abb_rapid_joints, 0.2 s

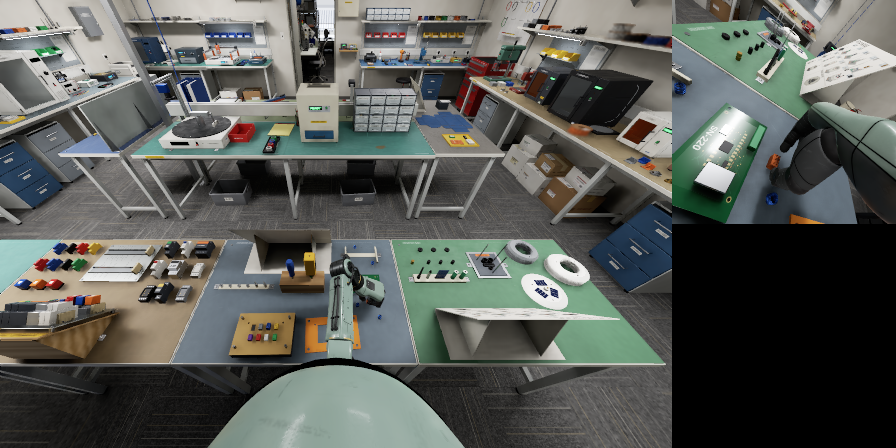R joints 2 13 82 -37 -96 90, 557 -143 39, 0 1 -100, -10 -99 -1, 17, tips 19 30 149, 20 81 150, 8 52 89, -14 48 80. Torso joints 750. Base. Head 0 45. Camera 112 0 933, 71 0 -71, 0 -100 0
MoveAbsJ [2.4,12.9,82.2,-36.9,-96.0,89.7], vmax, fine, tool0;
g_MoveTo 17.2;
Set_thumb [19.4,30.1,148.5];
Set_index [20.3,80.8,150.3];
Set_middle [8.2,52.0,89.4];
Set_ring [-13.6,48.0,79.7];
Set_torso [750.4];
Set_base [0.0,0.0,0.0];
Set_head [0.1,45.0];

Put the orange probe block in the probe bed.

MoveAbsJ [2.5,13.3,80.0,-36.8,-94.5,90.7], vmax, fine, tool0;
g_MoveTo 5.5;
Set_thumb [19.4,39.1,148.5];
Set_index [21.3,74.8,150.3];
Set_middle [8.1,52.1,88.9];
Set_ring [-13.6,48.0,79.8];
Set_head [0.1,45.1];
